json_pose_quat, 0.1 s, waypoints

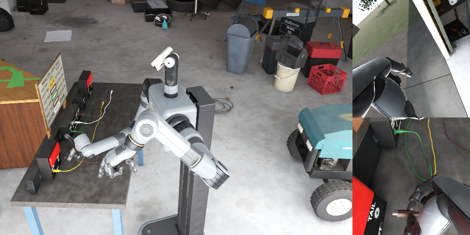R 570 -245 936, 64 -2 -76, -52 -74 -42, 1, tips 16 33 108, 25 55 109, 6 45 63, -14 43 57. L 401 454 1426, 0 0 -100, -100 0 0, 71, tips 17 13 122, 29 -105 124, 6 -44 75, -13 -40 67. Base. Camera 515 1303 2251, -29 -77 -57, -94 34 3
{"right": {"position": [0.570, -0.245, 0.936], "rotation": [0.116, -0.876, 0.339, -0.323], "gripper": 0.001, "thumb": [0.016, 0.033, 0.108], "index": [0.025, 0.055, 0.109], "middle": [0.006, 0.045, 0.063], "ring": [-0.014, 0.043, 0.057]}, "left": {"position": [0.401, 0.454, 1.426], "rotation": [0.000, -0.707, 0.707, 0.000], "gripper": 0.071, "thumb": [0.017, 0.013, 0.122], "index": [0.029, -0.105, 0.124], "middle": [0.006, -0.044, 0.075], "ring": [-0.013, -0.040, 0.067]}, "base": [0.000, 0.000, 0.000]}

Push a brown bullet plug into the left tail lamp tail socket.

{"right": {"position": [0.587, -0.252, 0.915], "rotation": [0.115, -0.863, 0.368, -0.325], "gripper": 0.000, "thumb": [0.018, 0.042, 0.104], "index": [0.024, 0.047, 0.104], "middle": [0.006, 0.044, 0.064], "ring": [-0.013, 0.043, 0.057]}, "left": {"position": [0.402, 0.454, 1.426], "index": [0.029, -0.105, 0.123]}}
